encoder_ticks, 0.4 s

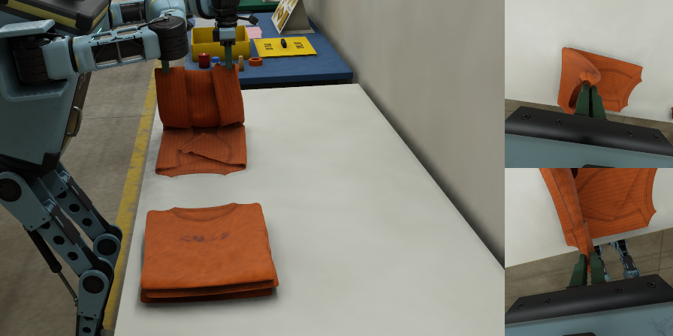R joints 115 -7 -81 97 95 -98 104, 327 122 1053, 0 1 -100, 0 -100 -1, 8. L joints 112 27 -78 89 90 -102 63, 524 121 1055, 0 -1 -100, 0 -100 1, 3. Torso joints 451. Base. Camera 532 -1828 1584, 3 91 -41, 100 -4 -3
3357,1967,1129,3152,3124,936,3237,8,3317,2351,1165,3062,3077,887,2760,3,451,0,0,2048

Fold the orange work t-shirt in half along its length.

3341,2021,1125,3216,3118,938,3246,7,3308,2307,1160,3041,3064,898,2781,1,451,0,0,2048
